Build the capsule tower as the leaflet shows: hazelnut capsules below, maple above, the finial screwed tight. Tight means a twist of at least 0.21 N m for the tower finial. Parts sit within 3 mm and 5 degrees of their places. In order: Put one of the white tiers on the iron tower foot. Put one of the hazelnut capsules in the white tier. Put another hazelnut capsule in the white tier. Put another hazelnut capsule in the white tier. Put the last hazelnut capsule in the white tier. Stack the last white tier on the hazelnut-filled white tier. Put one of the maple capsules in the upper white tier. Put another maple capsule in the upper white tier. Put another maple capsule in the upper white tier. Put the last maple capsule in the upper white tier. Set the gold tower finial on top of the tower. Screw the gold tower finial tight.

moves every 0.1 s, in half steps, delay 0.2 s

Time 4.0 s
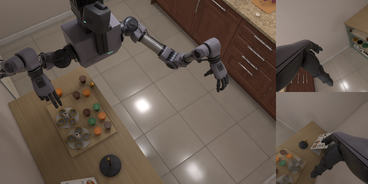C560 R405764396500600500556500417096t515488623i526605624m505606625r489540566l473537560e325760427 L612799439500600500444500583096t515512623i526395624m505394625r484394622l460398603e564815489

R500460500e500458500 L500460500e500460500
R500462500e500462498 L500462500e500460500
R500460500e500460500 L500458500e500458500
R500462500e502466492 L500462500e500462502
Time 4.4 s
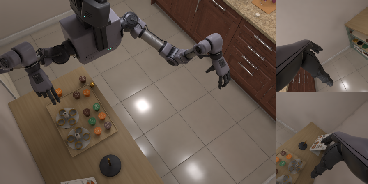C560 R405756396500600500556500417096t515488623i526605624m505606625r489540566l473537560e325752427 L612790439500600500444500583096t515512623i526395624m505394625r484394622l460398603e564807489

R500470500e507484474 L500470500e498466506
R502480500e509496470 L500480500e498476506
R500486500e504492488 L500486500e500484502
Re500494502
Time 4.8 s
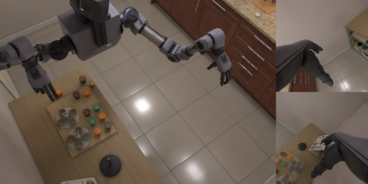C560 R405748396500600500556500417096t515488623i526605624m505606625r489540566l473537560e326746424 L612782439500600500444500583096t515512623i526395624m505394625r484394622l460398603e563799490

hold
hold
hold
hold
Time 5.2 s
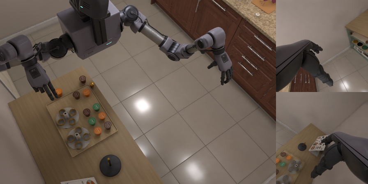C560 R405746396500600500556500417096t515488623i526605624m505606625r489540566l473537560e326745422 L612781439500600500444500583096t515512623i526395624m505394625r484394622l460398603e563797490

B500501499
B503509496
B507522490
B511536483
B515548477
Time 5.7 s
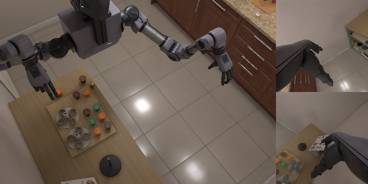C560 R407746397500600500555500417096t515488623i526605624m505606625r489540566l473537560e327745423 L614781438500600500445500583096t515512623i526395624m505394625r484394622l460398603e565797490

B517553475
B517553474
B516549476
B513541480
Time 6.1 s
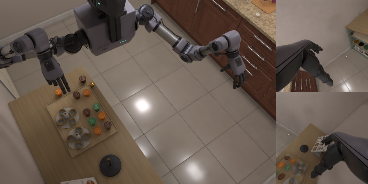C560 R421746406500600500550500413096t515488623i526605624m505606625r489540566l473537560e342745436 L631780433500600500451500587096t515512623i526395624m505394625r484394622l460398603e583797488

B509529486
B504514493
hold
hold
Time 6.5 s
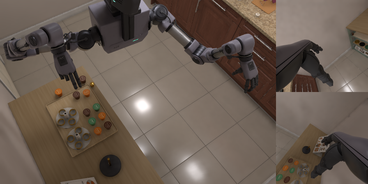C560 R432746412500600500545500411096t515488623i526605624m505606625r489540566l473537560e356745448 L643780427500600500455500590096t515512623i526395624m505394625r484394622l460398603e600797484

hold
hold
hold
hold
R502500500
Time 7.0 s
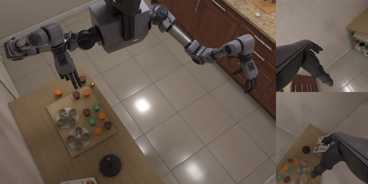C560 R431746412500600500545500411096t515488623i526605624m505606625r489540566l473537560e356745448 L642780427500600500455500590096t515512623i526395624m505394625r484394622l460398603e600797484

R506502502504500498500
R514506504508500492500
R522510507512498488500
R532512509516498484500
R538514513523500481500
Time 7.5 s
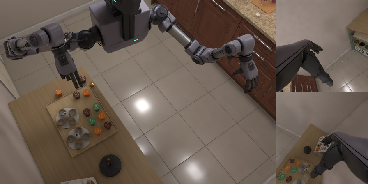C560 R433747412503600503545502411096t515488623i526605624m505606625r489540566l473537560e357745448 L642780427500600500455500590096t515512623i526395624m505394625r484394622l460398603e601797484

R545516519531500477500
R551516523537500475500
R555514528545502471500
R557510532551504469500
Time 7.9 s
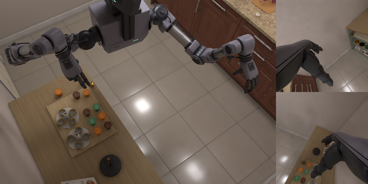C560 R442750416516597519546510412096t515488623i526605624m505606625r489540566l473537560e358748442 L642780427500600500455500590096t515512623i526395624m505394625r484394622l460398603e601797484

R557504534559506470500
R557498536571508470500
R555490536579510470500
R551480529589514472500
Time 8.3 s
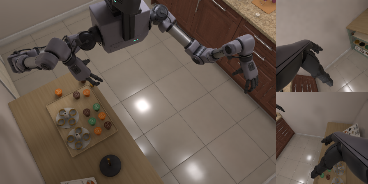C560 R455751424537577552549532419096t515488623i526605624m505606625r489540566l473537560e361754436 L642780427500600500455500590096t515512623i526395624m505394625r484394622l460398603e601797484

R545472521599514475500
R538468507609514481500
R530464489616512485500e520584489
R521466469626510492500e524598497
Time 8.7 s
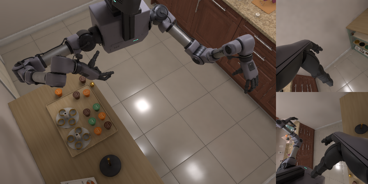C560 R467745431555520581553567448096t515488623i526605624m505606625r489540566l473537560e365767429 L642780427500600500455500590096t515512623i526395624m505394625r484394622l460398603e601797484

R513474446636506496500e524598509
R504488426642500502500e519594525
R499510408648494504500e519596537
R493538392656486502500
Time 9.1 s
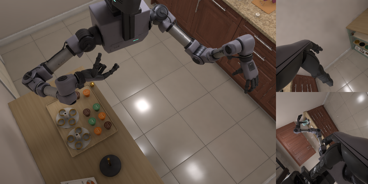C560 R471735424559444558558580518096t515488623i526605624m505606625r489540566l473537560e370786429 L642780427500600500455500590096t515512623i526395624m505394625r484394622l460398603e601797484

R487570386658478500500
R483604389658470496500
R479640397664462491500
R474670415667458481500
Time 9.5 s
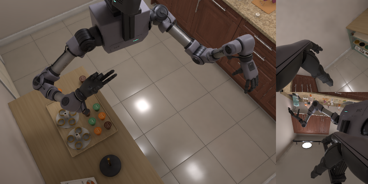C560 R469741399558422478550513585096t515488623i526605624m505606625r489540566l473537560e374807439 L642780427500600500455500590096t515512623i526395624m505394625r484394622l460398603e601797484

R474692443665456471500
R473712473665456461500
R480700503649460458500
R496668516627462474500
